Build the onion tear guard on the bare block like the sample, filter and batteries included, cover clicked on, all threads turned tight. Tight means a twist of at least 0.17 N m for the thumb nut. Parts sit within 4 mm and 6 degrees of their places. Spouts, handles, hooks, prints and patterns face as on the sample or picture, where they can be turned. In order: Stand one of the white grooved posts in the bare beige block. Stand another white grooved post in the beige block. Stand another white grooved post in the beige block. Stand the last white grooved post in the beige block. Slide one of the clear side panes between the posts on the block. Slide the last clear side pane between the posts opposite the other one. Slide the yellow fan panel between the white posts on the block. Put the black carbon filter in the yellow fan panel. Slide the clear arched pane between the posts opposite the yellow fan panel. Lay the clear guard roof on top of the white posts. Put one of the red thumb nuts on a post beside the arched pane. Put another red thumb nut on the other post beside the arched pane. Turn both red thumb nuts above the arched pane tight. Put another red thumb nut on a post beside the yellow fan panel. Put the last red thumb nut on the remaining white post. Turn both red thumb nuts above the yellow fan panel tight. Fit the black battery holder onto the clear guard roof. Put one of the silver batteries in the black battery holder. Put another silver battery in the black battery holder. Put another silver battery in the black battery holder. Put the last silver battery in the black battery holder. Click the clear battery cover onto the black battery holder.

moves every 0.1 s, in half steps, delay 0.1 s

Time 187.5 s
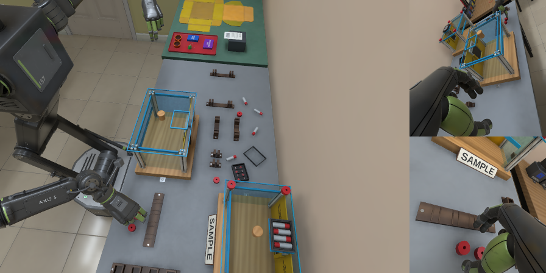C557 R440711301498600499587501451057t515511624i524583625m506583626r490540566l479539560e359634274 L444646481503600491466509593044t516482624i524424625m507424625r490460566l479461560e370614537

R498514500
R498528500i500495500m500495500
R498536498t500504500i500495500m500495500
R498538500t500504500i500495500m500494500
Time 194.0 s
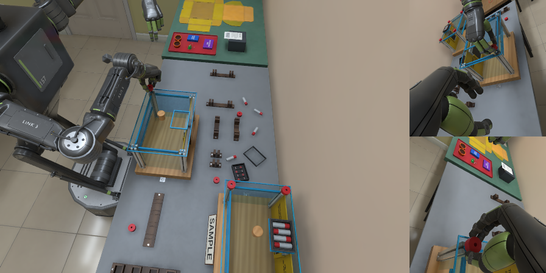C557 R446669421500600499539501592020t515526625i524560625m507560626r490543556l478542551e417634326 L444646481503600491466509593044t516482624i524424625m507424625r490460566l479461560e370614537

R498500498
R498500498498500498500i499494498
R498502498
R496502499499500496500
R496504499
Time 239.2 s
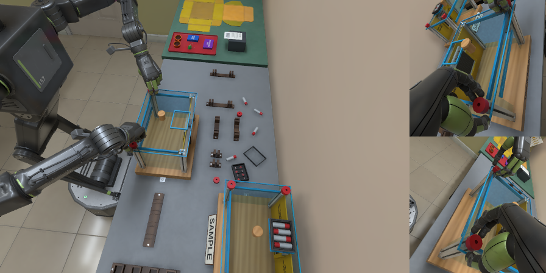C557 R439672351499600499504501600031t515524624i524570625m506570625r490540566l479539559e381619280 L446671421499600501437498578031t514476624i523430625m506430625r490460566l479461560e412615514

R498498502500404500500e569508548 L500498500500406500500
R498498502500402498500 L498496500500402498500
R500496502500400500500e573490562 L498496500500400498500e555502420
R498496502498400500500 L498496498500398500500
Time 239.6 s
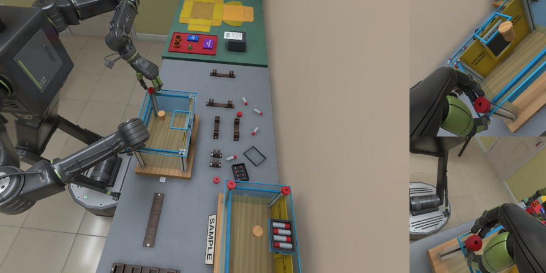C557 R439672351500600501438499579031t515524624i524570625m506570625r490540566l479539559e395622290 L446671421499600500402499521031t514476624i524430625m506430625r490460566l479461560e419616505

R498498502498398498500e561488564 L498498498500396500500e551488399
R498500502500406500500e551484559 L498500500502404500500e540462405
R498496500498442500500 L498498502502440500500e520458436
R498496500498478500500 L498496502502478500500
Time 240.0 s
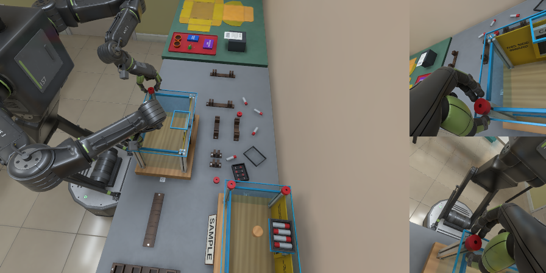C557 R439672351498600500402498521031t515524624i524570625m506570625r490540566l479539559e407619302 L446671421500600499412499453031t514476624i524430625m506430625r490460566l479461560e429613486

hold
hold
Rt500505500i500496500m500496500 Lt501495500i500505500m500505500
R498498502500504500500 L500498500500502500500
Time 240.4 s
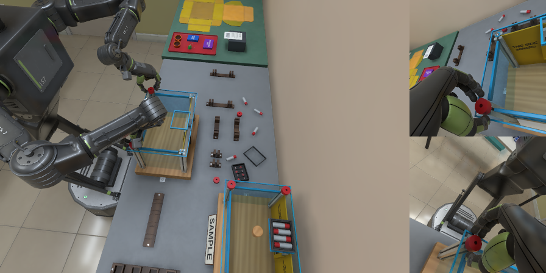C557 R439672351499600500401499517031t515524624i524570625m506570625r490540566l479539559e408618304 L446671421500600500414500449031t514476624i524430625m506430625r490460566l479461560e429610483

R496498501500512500500t500505500i500496500m500496500 L500498502500510500500i500505500m500505500
R494498501500542498500t500504500i500496500m500496500 L500498502500542500500t500501500i500505500m500505500
R496498501500574498500t500499500i500498500m500496500 L500500502500574500500i500500499m500505500
R496498501500590500500t501502500i500499500m501500500 L498500502500590500500i500499500m500505500
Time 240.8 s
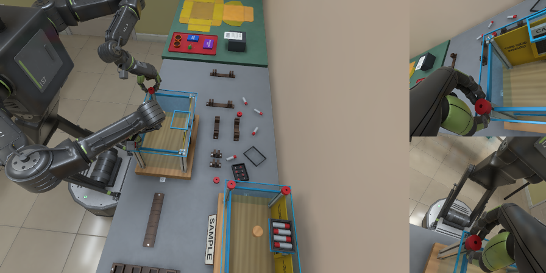C557 R439672351500600500407500538022t514528625i524565625m506565625r490540566l479539559e407618302 L447671421499600500405499468023t515474625i524436626m506437626r490460566l479461560e428610486

R498500502500592500500t502511497i499497499m500497498r500500499l500500499 L496498501500594500500t500496499i500502499m500501499
R498500502500592500500t502519494i499493498m500494497r500500497l501500497 L496498499498596500500t501488497i499507499m500503498r500499498l500500499
R500498500500592500500t502522493i499491497m499492497 L498498500498596500500t501481495i499510498m500505497r500500497l500500497
R498498502500594500500t502520494r500500497l501501497 L498498502500592500500t502479494i499511497m500508497r500500497
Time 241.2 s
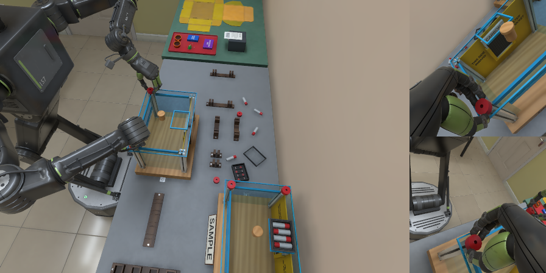C557 R439672351500600499452501588020t515530624i524565625m506564625r490540564l479539557e395621290 L447671421499600501407499537020t515473624i524436625m506439625r490460565l479461559e419611504

R498498502500594500500i498490497m500491497r500500497l500500498 L498498502500588500500r500500497l501500497
R498498500500594500500m500492497r500500497l500500498 L498498500500584500500i498512496r500500497
R500498500500592500500r500500497l500500498 L498498500498578500500r500500497l501499498
R500498500500592500500 L498498500500574500500t503481494r500500497l500500498
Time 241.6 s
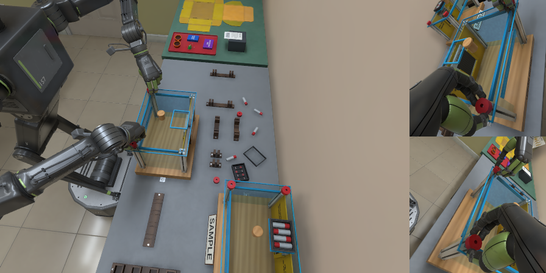C557 R439672351499600498511502599019t515530624i524565625m506564625r490540561l479540555e381620281 L446671421499600502441498581018t514471624i525436625m506440625r490460562l479461556e412611513

R498498500500588500500r500501497l500501498 L498498502500578498500
R498500502500584500500 L496498501500586500500r500499497l500500498
R498500502500580498500 L496498501500590500500
R500498502500580498500r499501499l500501499 L496498501500594500500
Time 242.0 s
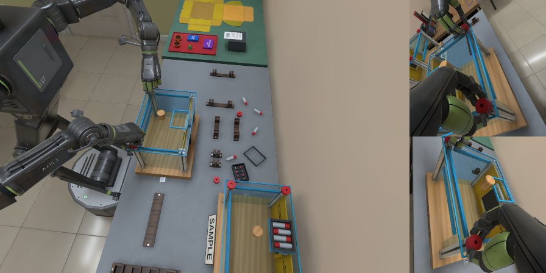C557 R439673351499600498574502568019t515530624i524565625m506564625r491541558l479541552e374618277 L447671421500600502503498600018t514471624i524436625m506440625r490460558l479460553e414614511

R500500500500582500500 L496498501500596500500t504481494r500499499l500499499
R500500500500588500500 L496500501498596500500
R500498500500592500500r500501499 L498500502498594500500
R500498500500594500500 L498498502500594500500r499499499l500499499
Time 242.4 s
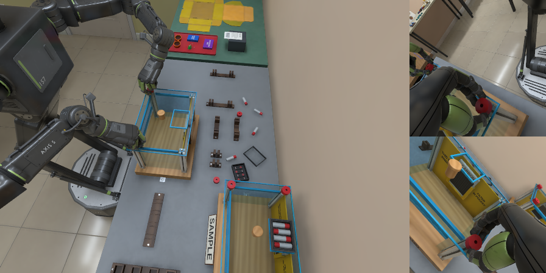C557 R439673351499600499599501512019t515530624i524565625m506564624r490541557l478542552e378619279 L446671421500600500567500574018t515471624i524436625m506440625r490459557l478459552e422620499

R500498500498594500500 L497498504502594498500
R500498500498594500500 L497500504500596498500
R498498500498580500500 L497498504500580500500
R498498502498546500500 L497498504502544500500
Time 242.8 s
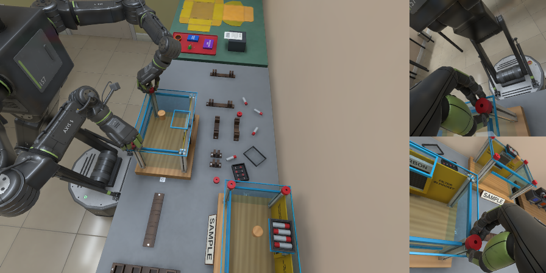C557 R439672351499600499585500447019t515530624i524565625m506564625r490542556l478542551e394623289 L446671421500600499599500515018t515471624i524436625m506440625r490458556l478458551e429621483

R498498502
hold
hold
R496498501500498502500t501512497i499494499m500495499e500486498 L499498504t502488497i498508498m500504498e500492500
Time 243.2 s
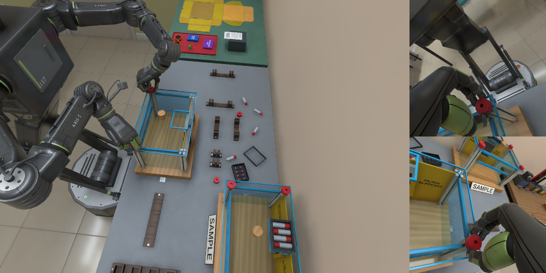C557 R439672351500600498578499437019t515530624i524565625m506564624r490542556l478542551e399624294 L446671421500600499600500503018t515471624i524436625m506440625r490458556l478458551e431621479

R495500503502496502500t500502500i500499500m500499500e500480500 L501500504502494500500t500498500i500501500m500501500
R495500503500492502500t500498500i500502500m500502500e498482498 L501500504502490500500t500502500i500498500m500498500
R498500502500484502500t500497500i500504500m500504500e490484488 L499498504500482500500t500504500i500496500m500496500
R498500502500452500500t500496500i500504500m500504500 L497500504500452500500t501505500i500495500m500492500r500501501l500501501
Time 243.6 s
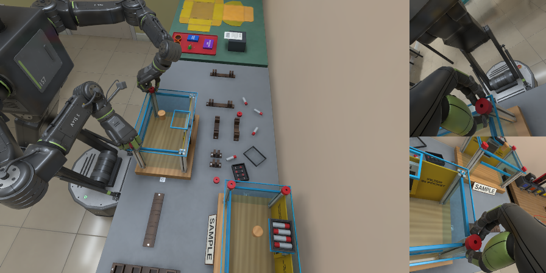C557 R439672351498600498581500441023t515528625i524567625m506565625r490542556l478542551e399621293 L446671421500600500600500507022t514473624i524434626m506438625r490458556l478458551e431620479

R498498502502420500500 L498498502500418500500m500491500r500503503
R496498501500404500500i500502500 L498496502498402500500t501501500i500498500m500494500r500501506l501502505e469502582
R496498499500400500500 L496496501498400500500m500498500r500500505l501501504
R496498499500404500500 L498498502500404500500t500499500m500501500r500500504l501502504
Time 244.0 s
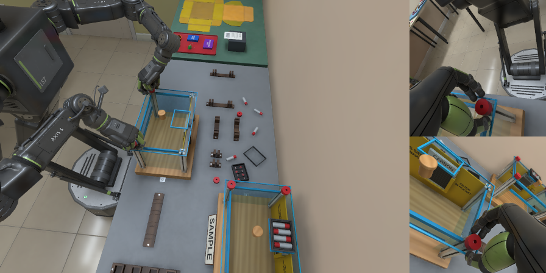C557 R439673351498600498600502494030t515525625i524570625m506568625r490542556l478542551e386619283 L447671421500600501579500562033t515477624i524430626m506429625r490460561l478460554e427621491

R500498500502408498500 L498498502500406500500l501501503e458488572
R502498500502414498500 L498498502498408498500r500500502
R500496500502418498500 L498498502498408498500r500500502
R500496500502422500500i500499500 L498498502498412500500r500500502l500500501
